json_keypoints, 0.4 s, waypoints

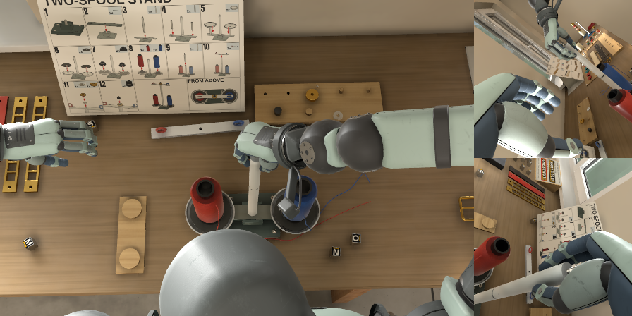R 372 0 1108, -1 0 -100, 57 82 -1, 12, tips 12 26 104, 20 51 105, 6 50 105, -8 35 47. L 382 283 1136, 9 -41 -91, -18 89 -42, 45, tips 13 -11 105, 18 -68 106, 3 -68 106, -10 -69 102. Base. Camera 77 30 1935, 35 0 -94, -3 -100 -1
{"right": {"points": [373.2, 0.3, 1228.4, 363.2, -13.2, 1108.5, 381.6, 13.1, 1108.3], "thumb": [12.1, 26.1, 103.9], "index": [19.9, 51.2, 105.0], "middle": [5.7, 50.3, 105.1], "ring": [-8.2, 35.4, 47.3]}, "left": {"points": [372.0, 332.4, 1245.0, 376.5, 311.5, 1122.6, 388.4, 253.9, 1150.1], "thumb": [12.6, -10.7, 104.9], "index": [17.5, -68.2, 105.5], "middle": [3.3, -68.1, 105.7], "ring": [-10.5, -68.7, 102.3]}, "base": [0.0, 0.0, 0.000]}

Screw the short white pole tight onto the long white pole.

{"right": {"points": [374.5, 0.3, 1228.9, 364.2, -14.1, 1108.9, 383.0, 15.5, 1108.8], "thumb": [12.7, 25.0, 104.3], "index": [19.9, 53.3, 105.1], "middle": [5.7, 52.3, 105.3], "ring": [-8.2, 34.7, 48.0]}, "left": {"points": [372.2, 332.4, 1244.9, 376.7, 311.8, 1122.3, 388.7, 253.7, 1150.0], "thumb": [12.7, -10.4, 104.9], "index": [17.5, -68.4, 105.5], "middle": [3.3, -68.2, 105.7], "ring": [-10.4, -68.9, 102.3]}, "base": [0.0, 0.1, 0.000]}
